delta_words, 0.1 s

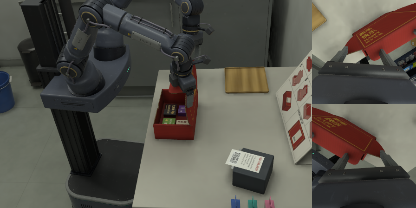R 10 844 1139, -4 97 24, 39 24 -89, 98. L 47 844 1353, -12 97 -22, -65 -24 -72, 98. Base. Camera 1885, -6 61 79, 99 10 0

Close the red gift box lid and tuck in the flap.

R right 5 down 8 near 2 cw 2 L right 6 down 9 near 1 tipnear 1 ccw 3 close 1 B500500500
